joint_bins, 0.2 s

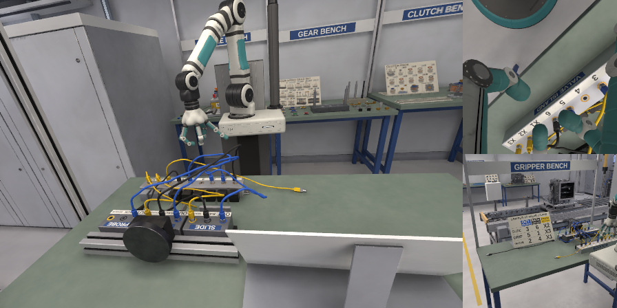R joints 33 -7 139 2 47 -22, 336 -166 164, 2 3 -100, 98 -20 1, 42, tips 0 -29 132, 110 -36 132, 17 23 132, -17 24 132, -111 -36 131. Torso joints 659. Base. Camera 1152 87 473, -90 -14 -41, -10 99 -11

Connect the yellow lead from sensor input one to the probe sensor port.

91 115 141 124 127 155 66 128 129 127 128 128 128 127 127 128 129 127 128 128 128 128 128 128 128 128
